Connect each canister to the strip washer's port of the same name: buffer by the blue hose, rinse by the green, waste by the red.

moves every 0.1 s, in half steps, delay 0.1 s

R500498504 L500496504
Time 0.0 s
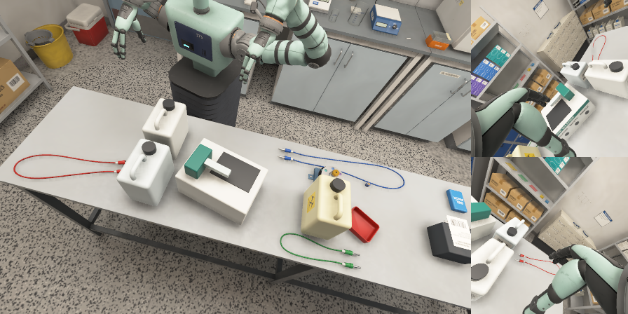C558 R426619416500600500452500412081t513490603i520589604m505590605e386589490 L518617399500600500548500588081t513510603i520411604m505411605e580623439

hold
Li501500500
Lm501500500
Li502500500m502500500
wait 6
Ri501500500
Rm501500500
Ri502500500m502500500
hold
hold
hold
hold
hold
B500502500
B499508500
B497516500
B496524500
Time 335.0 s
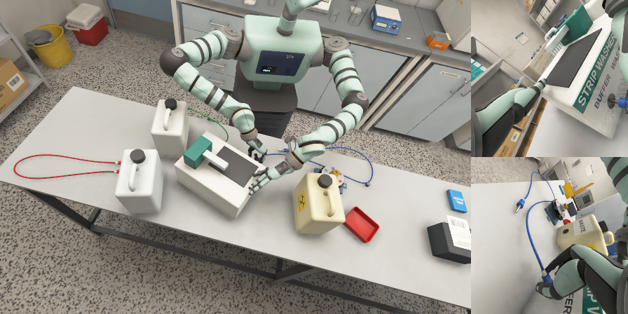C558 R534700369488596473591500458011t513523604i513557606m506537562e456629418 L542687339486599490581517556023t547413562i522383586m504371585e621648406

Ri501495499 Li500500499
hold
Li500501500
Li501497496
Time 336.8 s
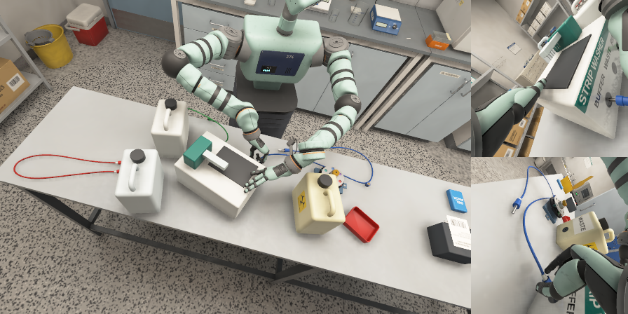C558 R536700369486596475588501452010t513523605i513555606m506537562e458630417 L540687339485598492588517544025t547413562i523380582m504371585e615651406

Li501498496
Rt500505500i500495500 Li501499495
Rt500505500i500495500 Li499500498
Rt500505500i500494500 Li499501500
Rt500505500i501494500
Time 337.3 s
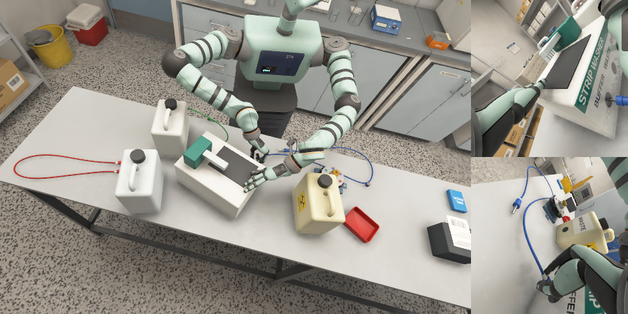C558 R536700369486596475588501452005t513527605i513552606m506537562e458630417 L540687339485599492588517544025t547413562i524379580m504371585e615651406

Rt500505500i500499500 Li499500502
Rt500505500 Li499501502
Rt500503499i501493498 Li500501501
R502498502t501510496i503484495m500500498
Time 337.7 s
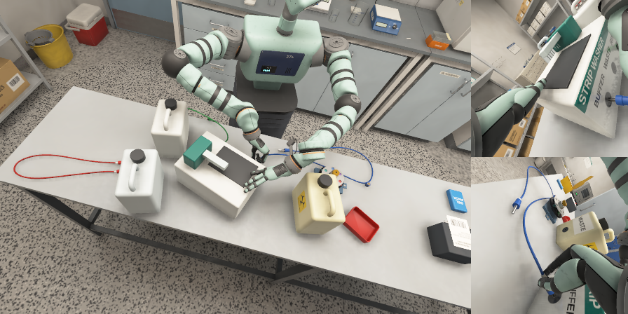C558 R536700369486596475588501452000t513531605i513550606m506537562e458630417 L540687339485599492588517544025t547413562i522379581m504371585e615651406

Rt501514494i504480492m500500497
Ri503482493
Rm500500497
hold
Rt501515494m500500497
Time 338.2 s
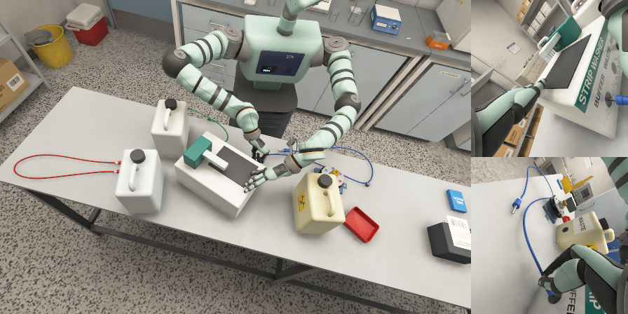C558 R536700369486596475588501452000t513532604i513547606m506537558e458630416 L540687339485599492588517544025t547413562i523380581m504371585e615651406

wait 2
R500496502i503482493m500500498
R500496500t501516494i503482492m500500498
R502496500i503481492m500500498
R502496502t501517493m500500498
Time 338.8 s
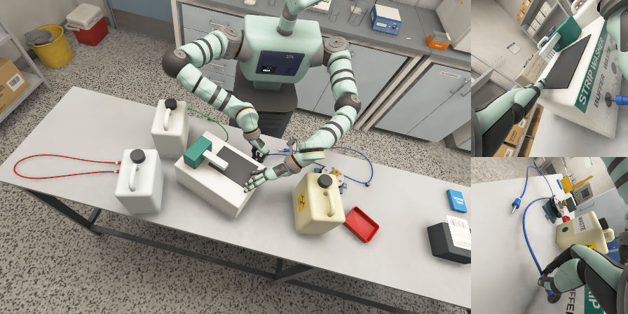C558 R536700369486596475588501452000t514532604i516547606m506537555e458630416 L540687339485599492588517544025t547413562i523380581m504371585e615651406

Rt501519492i502479490m500501498
Rt501517493i503481492
R500498502500498500500 L502498502
R498498500500488500500t501518493i503480491 L502504504
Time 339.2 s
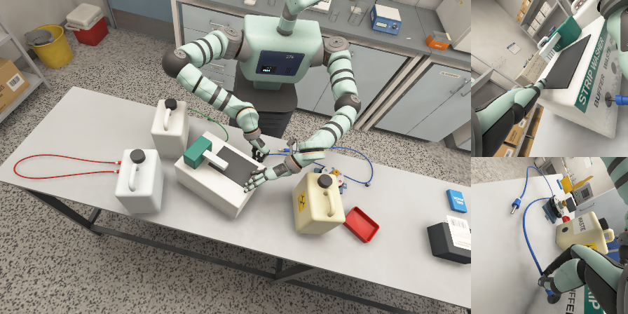C558 R536700369486596475588501453000t514532604i514547606m506538553e459629416 L540687339485599492588517544025t547413562i523380581m504371585e615651406

R496496498500478500500t501520492i504478490 L502510504
R494496495498476500500t502524489i505474487 L502514502i500501501m500499499
R493498493498478500500t502527486i505471483 L500516502i500501501
R489500489500480500500t502530483i507468480 L500516502i500501502
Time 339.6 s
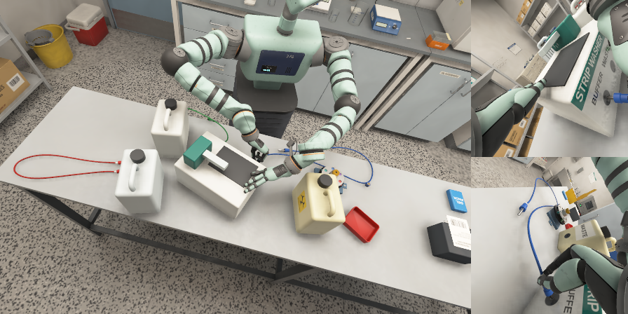C558 R536699369490596473594500466000t516532604i514547606m506538553e457629417 L540688339484598492588518544027t547413562i522377578m504368583e615652406

R488500484500484500500t502533480i508465477 L498514502
R488500484500488500500t501535478i509463474 L498514500m500503503
R486500482498492500500 Lm500504504
R482500480498494500500 Li501506508m500505506
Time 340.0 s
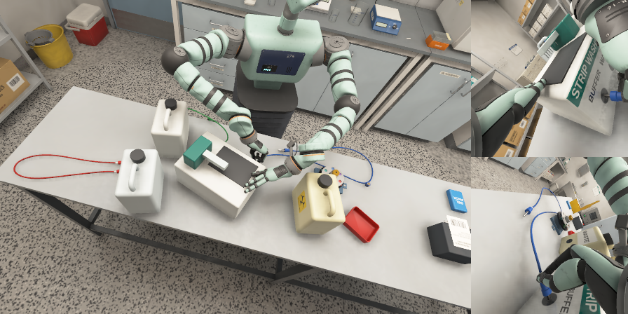C558 R536699368493596472597500478000t519534604i514546606m506538553e457629418 L541690339482598491588520544030t547413562i522375575m504366580e616653407

R480502480500496502500 Li501507509m499507508
R484502482 Li501508510m499508509
R486502482e502500498 L496510502i501509510m499508509
Re500500500 Li501509511m499508509
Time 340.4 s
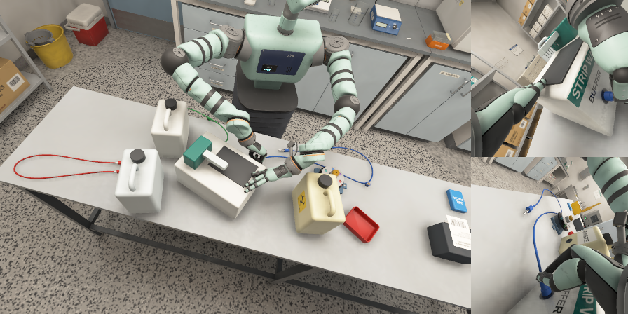C558 R534699366494596472598500480000t520535604i514546606m506538553e457630418 L540689339482598491588520544028t547413562i522376577m504368581e615654407

R489502493 L496508502i503508509m500509510
R497504506498504500500 L498494502i503509509m500509511
R508504517498508500500 L500480502i504509509m500510511
R510504517 L502482504
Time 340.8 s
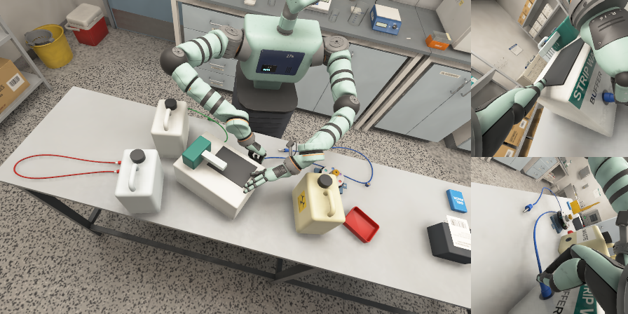C558 R534699365494596471598500478000t519534604i514545605m506538553e457630418 L539688338483598491588519544025t547413562i521381583m504371585e615653407

Rt500533480i507469478 Lm499506506
Rt500529484i506473483 Li502504503
Rt499524488i505477487m500500501 Li502503503m499503503
Rt498520491i504482491m500500502 Lm499502502
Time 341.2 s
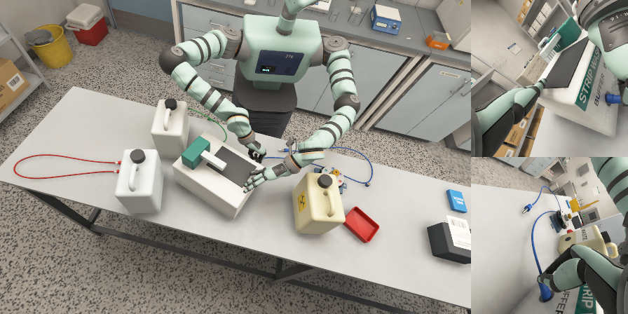C558 R534698366493595471597500477000t518534604i514541604m506538553e457628418 L539686338484598492588518544020t547413562i523385587m504375589e615651406

Rt497515494i502487494m500499502 Li501502502m500501501
Rt496510497i501492497m500499503 Li501498498
R511508509t496507498i501495498m500499503 Li501497497m500500501
Li501497497m499500500
Rm500500502 Li500497497
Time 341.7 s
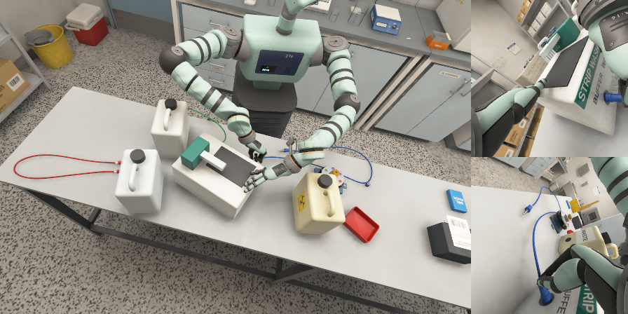C558 R534698367493595471597500477000t514530605i515538604m506537556e457628418 L540687339484598492588518544022t547413562i523383585m503373588e615651406

Rm500500502 Li499497497m500500499
Lm501500500
hold
hold
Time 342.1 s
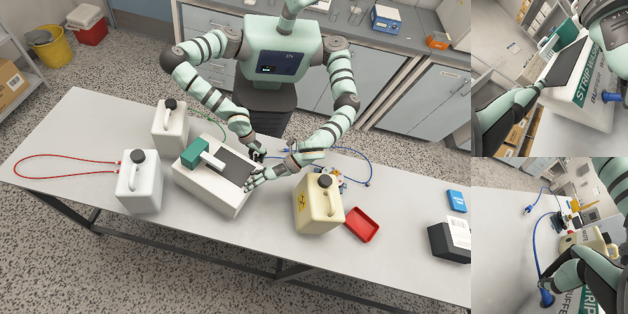C558 R534699367493595471597500477000t512529605i515538603m506537559e457628418 L539687339485599492588517544024t547413562i523379582m503372587e615651406

R507504505t501510497i500499500m500500501 L504488502m501500500
R507500505502500500500t501508498i499503501m500500502 L504480502
R509492507t501499499i498512502m500500503 L510474503m500499499
R513482512t501502499i499509502e504488498 L516466504
